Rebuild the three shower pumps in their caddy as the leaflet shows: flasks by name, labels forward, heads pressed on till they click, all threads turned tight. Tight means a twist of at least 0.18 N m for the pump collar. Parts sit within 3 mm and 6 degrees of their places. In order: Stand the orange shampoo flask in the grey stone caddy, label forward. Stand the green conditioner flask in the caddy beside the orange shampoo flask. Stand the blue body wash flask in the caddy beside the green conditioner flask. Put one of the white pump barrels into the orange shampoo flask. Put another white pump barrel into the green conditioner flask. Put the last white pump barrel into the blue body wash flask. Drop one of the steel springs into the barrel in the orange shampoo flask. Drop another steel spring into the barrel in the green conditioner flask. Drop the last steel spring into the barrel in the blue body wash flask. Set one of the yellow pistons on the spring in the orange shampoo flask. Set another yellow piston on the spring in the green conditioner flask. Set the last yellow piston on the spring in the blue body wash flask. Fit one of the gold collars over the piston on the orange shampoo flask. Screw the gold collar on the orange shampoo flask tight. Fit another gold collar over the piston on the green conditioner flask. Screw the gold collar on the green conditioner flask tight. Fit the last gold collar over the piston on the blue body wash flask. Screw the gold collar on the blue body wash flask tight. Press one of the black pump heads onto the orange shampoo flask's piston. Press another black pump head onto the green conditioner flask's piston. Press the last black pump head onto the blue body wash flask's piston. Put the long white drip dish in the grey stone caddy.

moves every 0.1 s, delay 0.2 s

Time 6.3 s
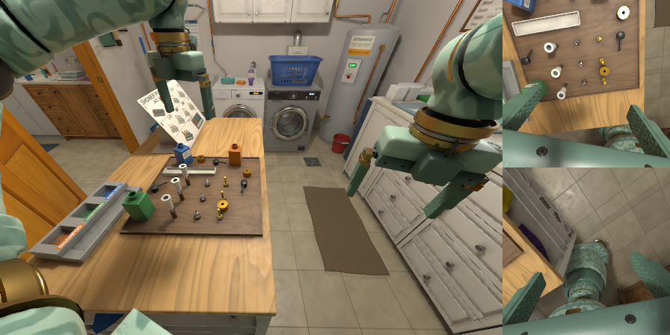C540 R561560298501600501592500461110e611509246 L461541351501600500592499460110e406508309 E523539

B500482485
hold
hold
hold
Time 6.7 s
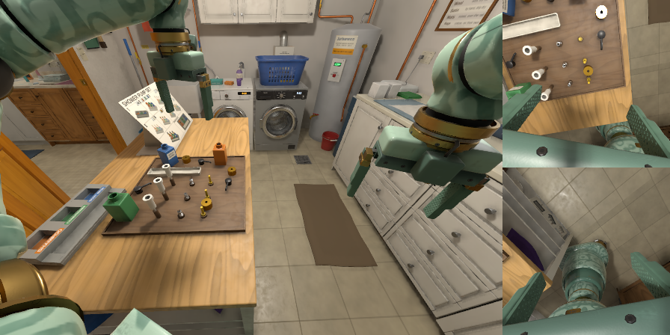C540 R561560298500600501592500461110e609509247 L461541351500600500592500460110e403508310 E523539

hold
hold
hold
hold
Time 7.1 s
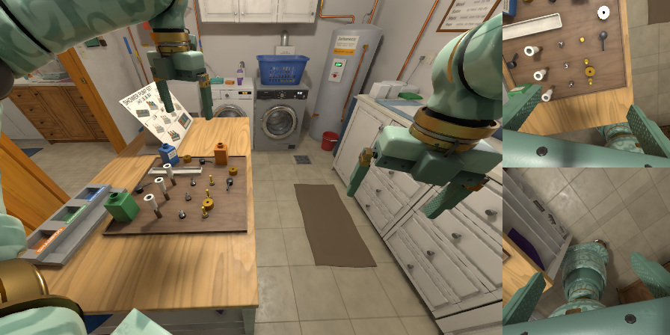C540 R561560298501600501592500461110e611509246 L461541351501600500592499460110e406508310 E523539

hold
hold
hold
E509500
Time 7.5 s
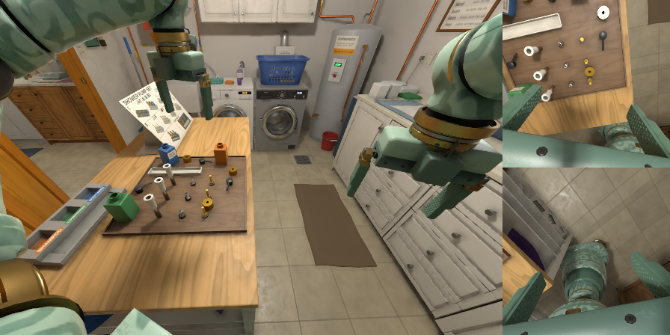C540 R561560298501600501592500461110e611509246 L461541351501600500592499460110e406508310 E523539

E533500
E565500
E594500
E606500
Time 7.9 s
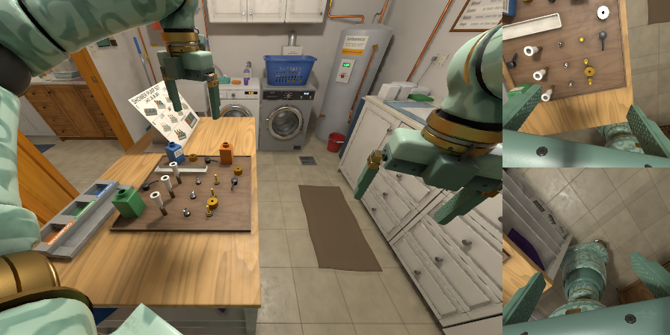C540 R565560294501600501589500455110e612509238 L469541354501600500589499455110e411508315 E527539

E597500
E567500
hold
hold
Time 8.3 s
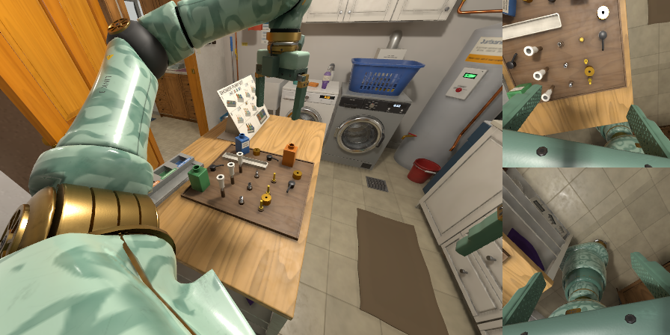C540 R586560262501600500564500423110e607509193 L522541355500600499564499423110e454508343 E550539

hold
hold
hold
hold
L506507508501498499500
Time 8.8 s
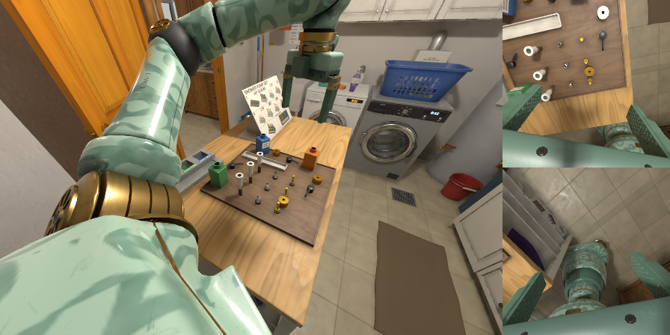C540 R589560255501600500557500418110e604509184 L533541353500600499557499418110e463508347 E555539

L513515518503495497460
L520523527504493495500
L524527533505492494500
L526530536506491494500
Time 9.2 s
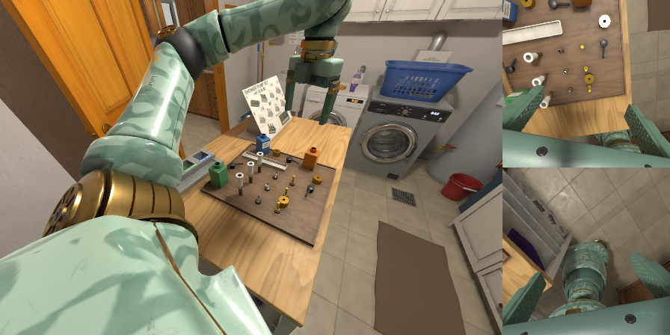C540 R589560255501600500557500418110e604509184 L536545358503600502561500420089e465510348 E555539

L527530537507491494500
L527530537507491493500
L527531537507491493500
L527531536507491494500
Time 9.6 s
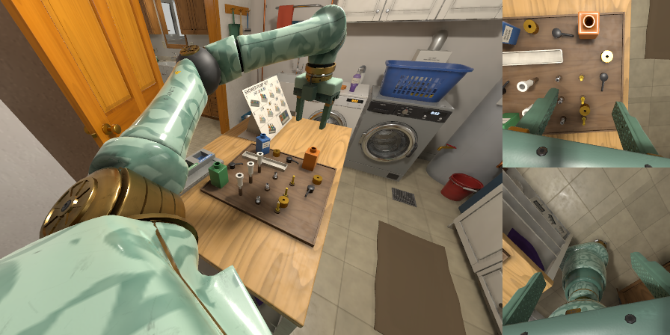C540 R589560255501600500557500418110e604509184 L547558372510599510570500429070e472518350 E555539

L526532535507491495500
L525533534507491495500
L523535532507492495500
L519536527506494495500
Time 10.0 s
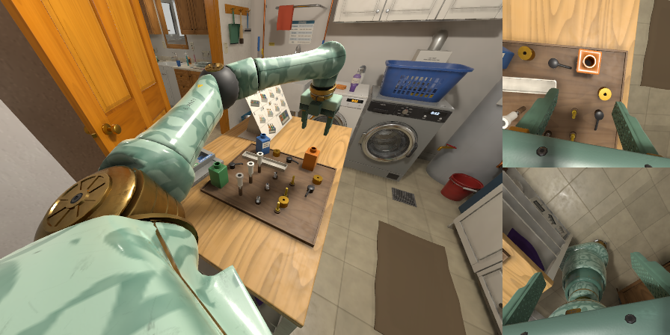C540 R589560255501600500557500418110e604509184 L558571387515597520579500438070e481525351 E555539

L515535520505495496500
L509528512504497498500
L504518506
L501508502
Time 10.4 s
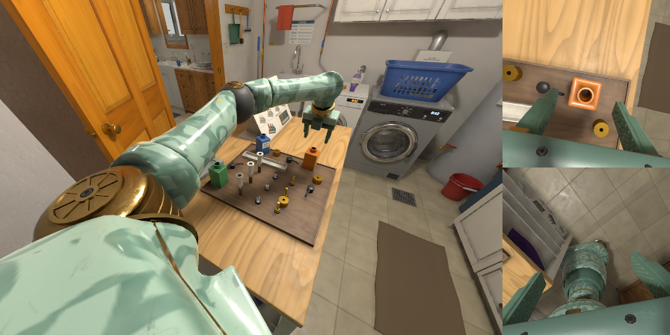C540 R589560255501600500557500418110e604509184 L566586397518594527584500446070e490534349 E555539

L500502500
hold
hold
hold
hold
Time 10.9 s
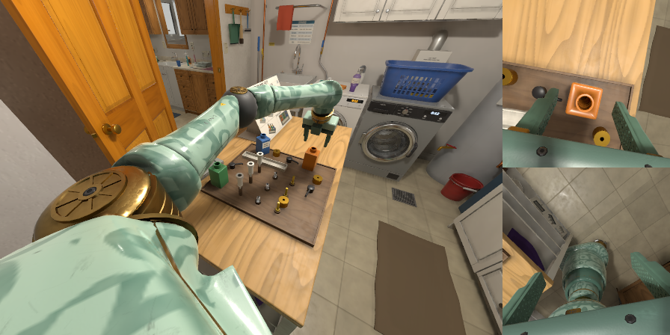C540 R589560255501600500557500418110e604509184 L567589398518594529584500446070e492536349 E555539

hold
L499499499
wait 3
L500503500500499499500
L500508500
L500511500500499500500
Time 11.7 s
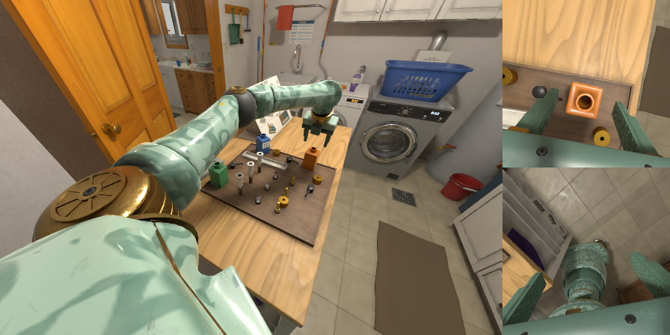C540 R589560255501600500557500418110e604509184 L566589398518594529584500446070e491536349 E555539

L500512500
L500516499e502504500
L500522499
L500525500
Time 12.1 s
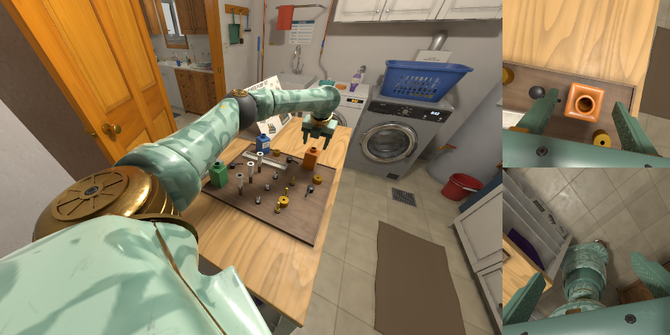C540 R589560255501600500557500418110e604509184 L567593398518594529585500447070e492538349 E555539

L499524500
L499515500
L500505499
hold
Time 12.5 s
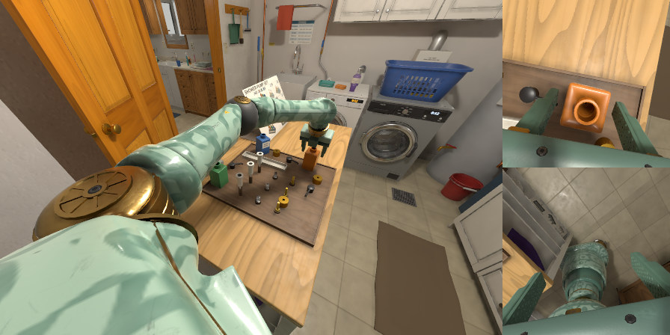C540 R589560255501600500557500418110e603509184 L567603398518594529585500447070e492542349 E555539

L500499499500500500480
hold
hold
L499499500500500500496
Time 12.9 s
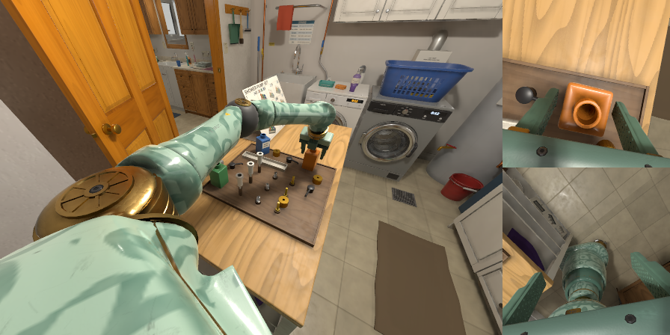C540 R589560255501600500557500418110e604509184 L567605398518594529585500447068e493543349 E555539

hold
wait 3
L500485499
L499470499
L494456499500501500500
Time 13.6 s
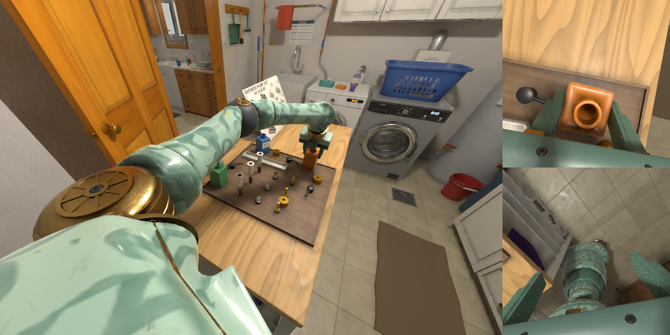C540 R589560255501600500557500418110e604509184 L567605398518594529585500447052e492543349 E555539

L486452500500504500500
L475456500500507500500
L465465500500510500500e458483509
L457474499499513500500
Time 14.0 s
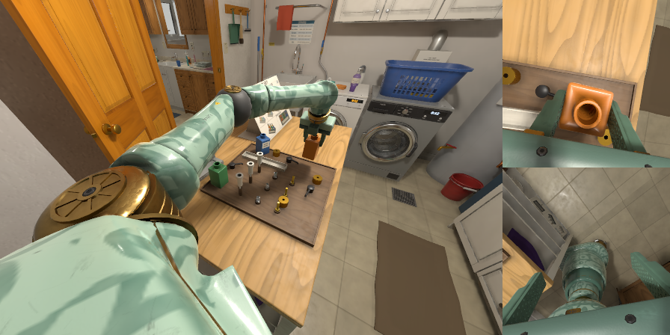C540 R589560255501600500557500418110e603509184 L563587398519594529583500444052e488536350 E555539

L451480498499515500500
L447485498499516501500
L444489497499517501500
L442492496500517500500
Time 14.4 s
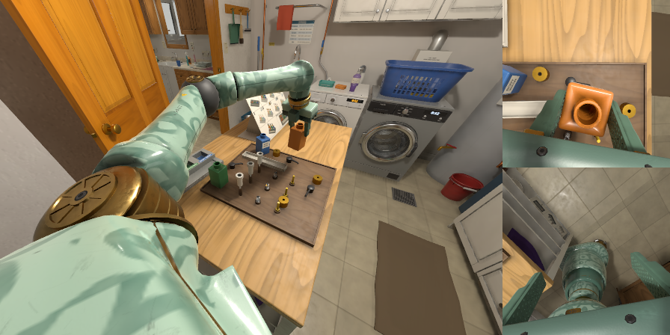C540 R589560255501600500557500418110e604509184 L545577397525594525571500430052e469532354 E555539

L442495495500518500500
L442497494499518501500
L442499493499518501500
L442500492499518500500
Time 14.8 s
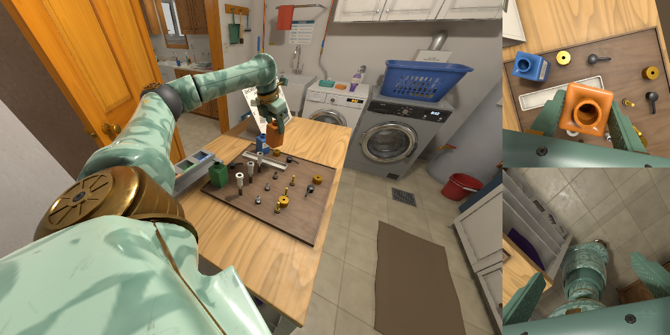C540 R589560255501600500557500418110e604509184 L522574396530594518551500414052e445535352 E555539

L441500491499518500500
L441499490499518501500
L442500489500518501500
L442500488500518501500
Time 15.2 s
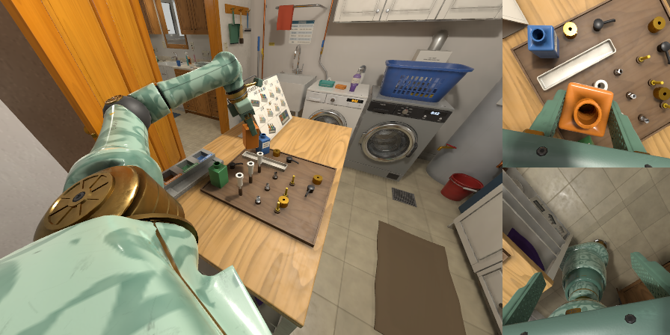C540 R589560255501600500557500418110e604509184 L498573393534594510528500404052e427540345 E555539

L442500488499518500500e472513478
Re500500500 L442499487499519500500e476514479
L442500486499519500500e478513479
L443500485500518501500e480509479
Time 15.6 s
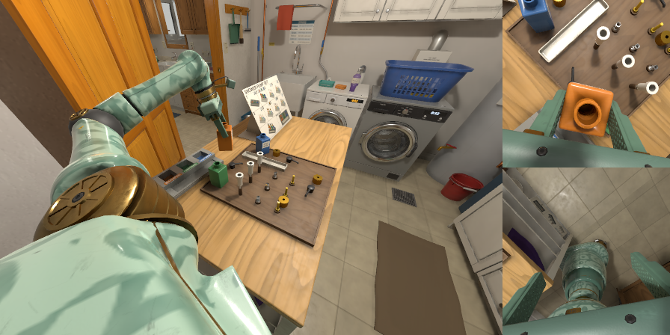C540 R589559255501600500557500418110e603509184 L474573389535594501503500400052e413544336 E555539

L442502484500518501500e481508479
L443504483499518500500
L443507482499519500500
L444510482500518501500e482492476
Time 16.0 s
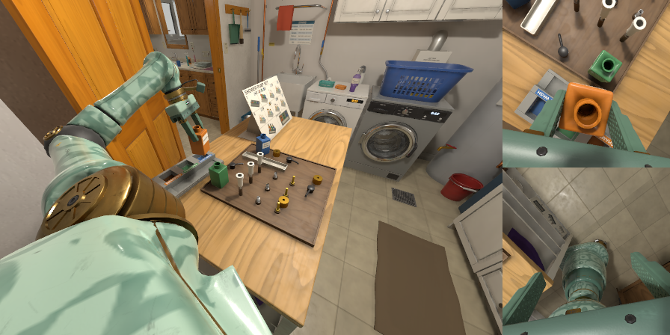C540 R589560255501600500557500418110e604509184 L451574383534594493477501403052e405549327 E555539

L447514482500517501500e482487474
L452520482499515501500e485490476
L459526484499513500500e489500480
L471529489500509500500e494511488
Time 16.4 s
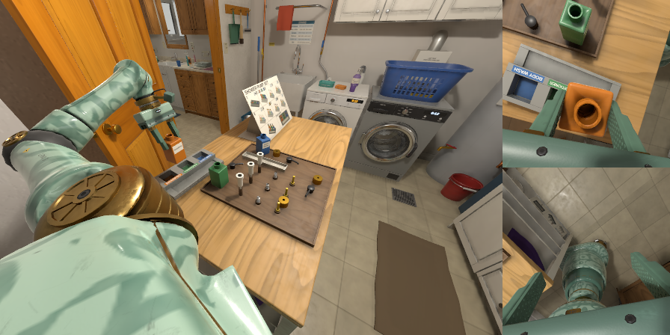C540 R589560255501600500557500418110e604509184 L429579376531594484454500411052e397547317 E555539

L483527493500506500500
L493519497
L498511499
hold
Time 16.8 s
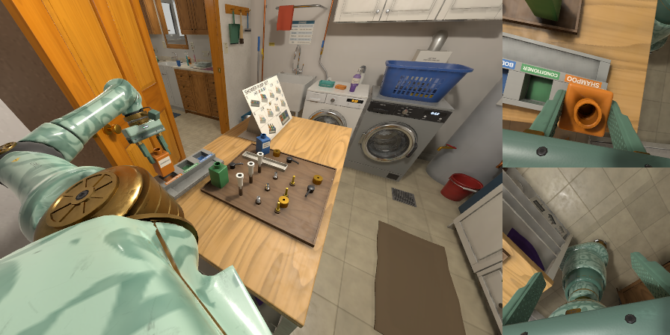C540 R589560255501600500557500418110e604509184 L419591372529594480444500417052e394550311 E555539

hold
hold
L499504504500501500500
L499508507500502500500
L500510506
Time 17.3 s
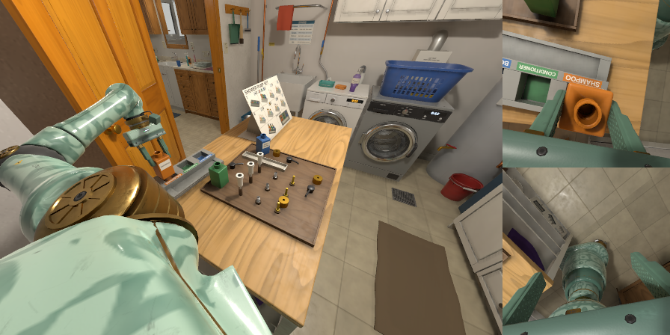C540 R589560255501600500557500418110e604509184 L418592372529594480444500417052e394552311 E555539

L500509502
L500510500
L500511499
L500513500
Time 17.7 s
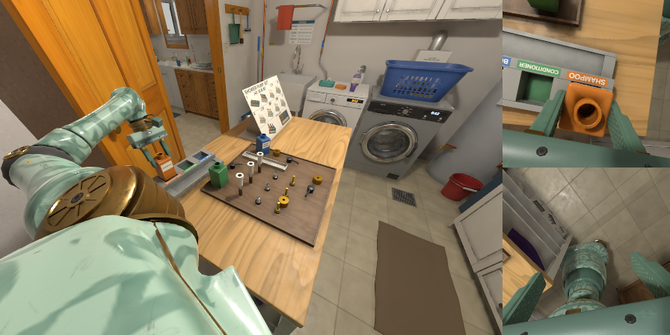C540 R589560255501600500557500418110e604509184 L418596374528594480442500418052e396554313 E555539

L500513500e502511499
L499508499
hold
L500499500
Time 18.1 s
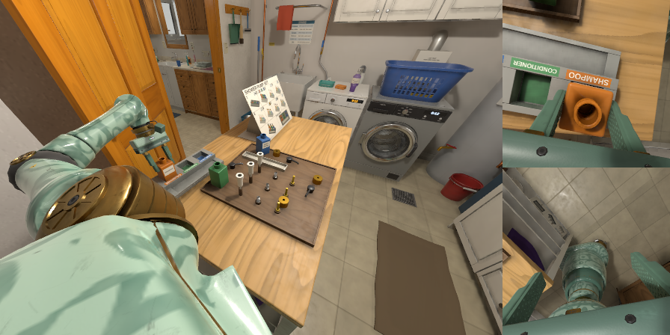C540 R589560255501600500557500418110e604509184 L418602374528594480442500418052e396557313 E555539

hold
L500500500500500500512
hold
hold
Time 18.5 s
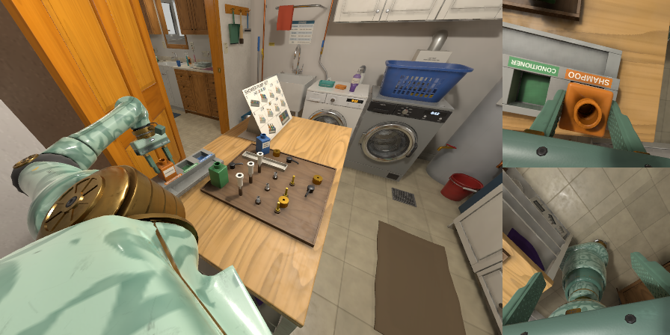C540 R589560255501600500557500418110e604509184 L418602374528594480442500418052e396558313 E555539

hold
L500497499
L500485500
L500472500
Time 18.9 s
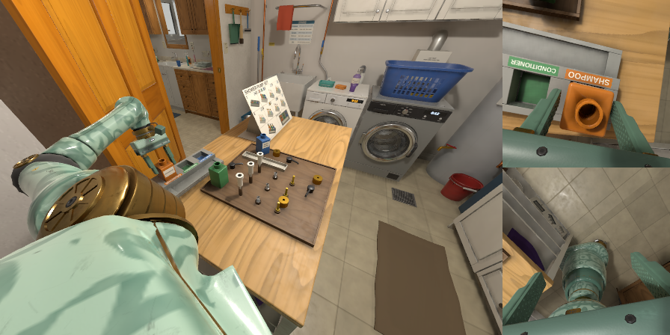C540 R589560255501600500557500418110e604509184 L418603374528594480442500418064e396558313 E555539

L503460500501497501500
L506456499501494502500e496475498
L512462498501490502500e497482498
L516473498501486502506
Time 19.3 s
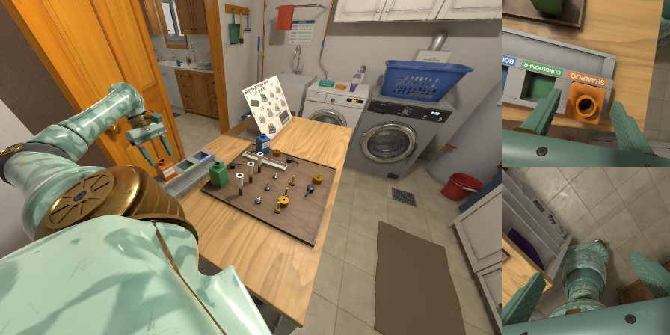C540 R589560255501600500557500418110e604509184 L419590374528594482445500417064e395552313 E555539

L519482499501483503500
L519488499501482503500
L520492498502481503500
L520494498502481504500
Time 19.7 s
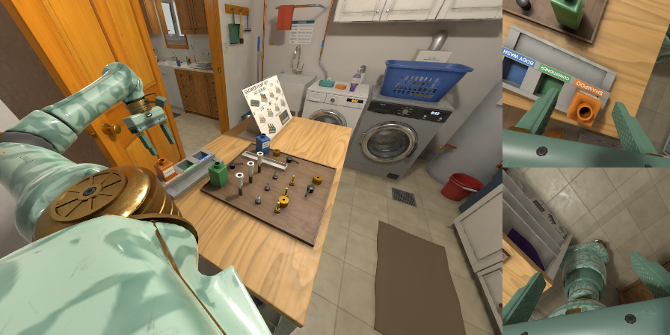C540 R589560255501600500557500418110e604509184 L426579374527596489463500407070e394545311 E555539

L521497498501481504500e499497498
L521498499500482503500
L520499499500482503500
L520500498500481504500
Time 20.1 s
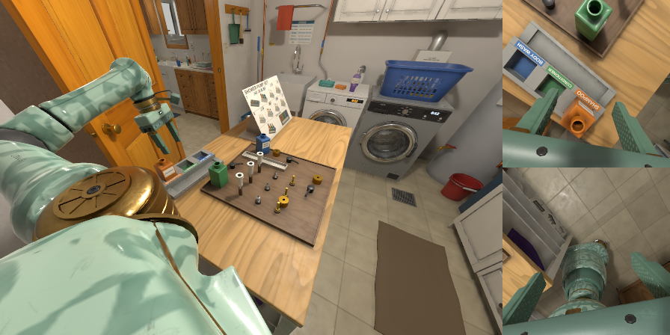C540 R589560255501600500557500418110e604509184 L434578373523597498490500401070e393543310 E555539

L521500498500481504500
L521500498500482504500
L520500498499482503500e505493509
L520500498499481503500
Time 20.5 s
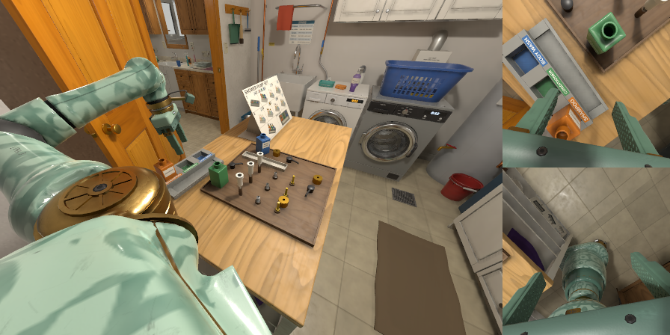C540 R589560255501600500557500418110e604509184 L443578372518598503516500401070e393539311 E555539

L520500499499481503500
L521501498499481504500
L521502498498481504500
L520502498498482503500
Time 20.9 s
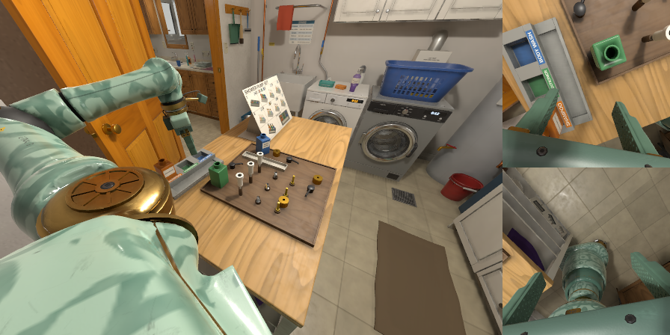C540 R589560255501600500557500418110e604509184 L451578372511599505542500409070e396535315 E555539

L520503499498482502500e512497517
L520505499498481503500
L520509498498481503500
L520513498497482503500
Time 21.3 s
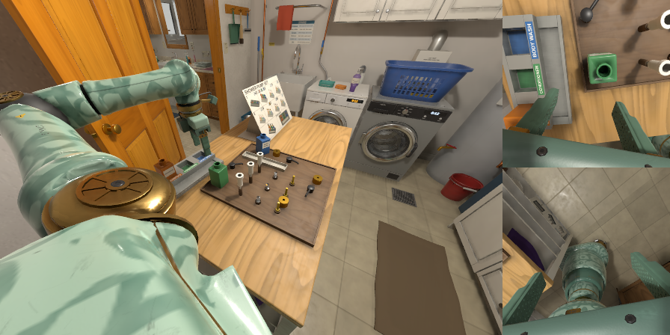C540 R589560255501600500557500418110e604509184 L460580371505600504565500424070e400532321 E555539

L518518499497484502500
L515522499498487501500
L509521499499492500500
L504517499500496500500
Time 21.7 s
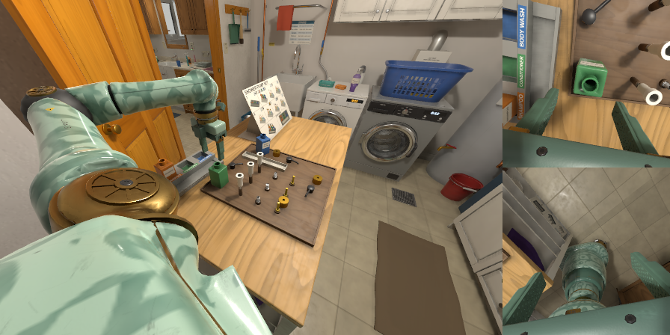C540 R589560255501600500557500418110e604509184 L468586370500600500582500442070e406531329 E555539

L501509499
hold
hold
L499499500
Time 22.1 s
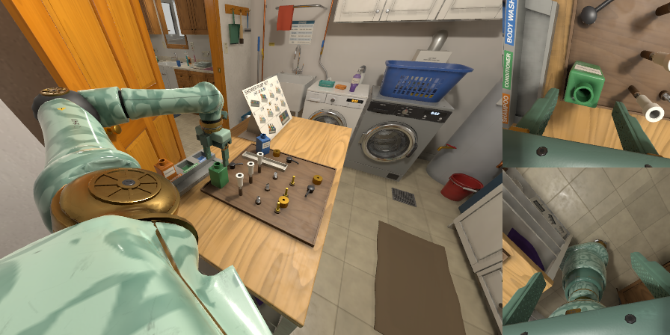C540 R589560255501600500557500418110e604509184 L470593370500600500585500447070e408533331 E555539

L499500500
L498502502500502500500
L498505504500503500500
L499513503
L500521501500501500500
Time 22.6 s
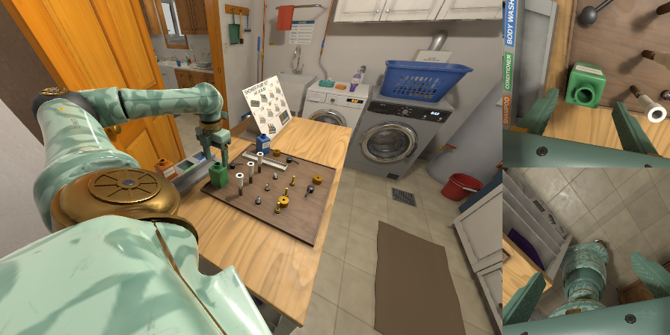C540 R589560255501600500557500418110e604509184 L469593371500600500584500445070e408533331 E555539

L499525499e501506502
L499524499
L500515500
hold
